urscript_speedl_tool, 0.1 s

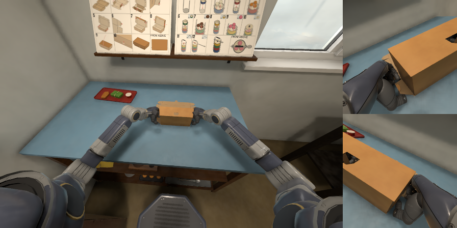R 126 568 458, -35 94 5, -9 -9 99, 10, tips 17 29 106, 18 65 108, 6 43 75, -10 41 66, -21 39 59. L -80 573 467, 35 94 1, -19 8 -98, 10, tips 17 -29 107, 17 -65 108, 6 -44 74, -10 -40 66, -21 -39 60. Base. Head 4 48. Camera 574, 0 74 67, 100 0 0

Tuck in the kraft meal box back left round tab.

speedl(in_tool([0.000, 0.000, 0.000, 0.00, 0.00, 0.00]), a=5) # right
rq_move(231) # right
set_thumb([0.000, 0.000, 0.000]) # right
set_index([0.000, 0.000, 0.000]) # right
set_middle([0.000, 0.000, 0.000]) # right
set_ring([0.000, 0.000, 0.000]) # right
set_little([0.000, 0.000, 0.000]) # right
speedl(in_tool([0.016, 0.004, -0.002, 0.00, 0.00, 0.00]), a=5) # left
rq_move(227) # left
set_thumb([0.000, 0.000, 0.000]) # left
set_index([0.000, 0.000, 0.000]) # left
set_middle([0.000, 0.000, 0.000]) # left
set_ring([0.000, 0.000, 0.000]) # left
set_little([0.000, 0.000, 0.000]) # left
set_base([0.000, 0.000, 0.00])
set_head([0.00, 0.00])
